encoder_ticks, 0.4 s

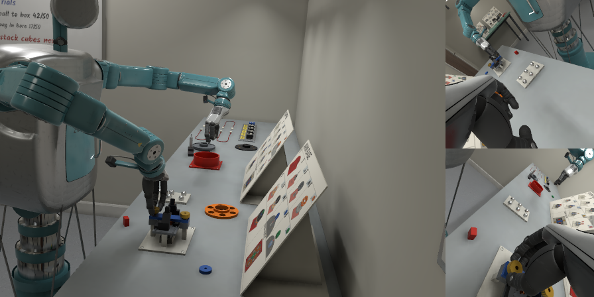R joints 112 52 -128 120 102 -27 -28, 397 -143 85, 0 0 -100, 15 99 0, 17, tips 14 31 124, 24 62 125, 7 63 125. L joints 89 65 -84 72 124 -89 -95, 469 397 145, 0 0 -100, 18 98 0, 20, tips 17 -22 106, 17 -72 107, 6 -43 74. Torso joints 284. Base. Camera 669 -1210 533, -9 97 -24, 99 11 7
3320,2638,593,3414,3212,1735,1727,17,14,31,124,24,62,125,7,63,125,3058,2787,1095,2865,3458,1031,969,20,17,-22,106,17,-72,107,6,-43,74,284,0,0,2048

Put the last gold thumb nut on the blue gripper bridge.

3306,2639,612,3403,3245,1715,1674,4,15,34,123,23,61,124,7,62,124,3058,2787,1095,2865,3458,1031,969,20,17,-22,106,16,-72,107,6,-43,74,284,0,0,2048
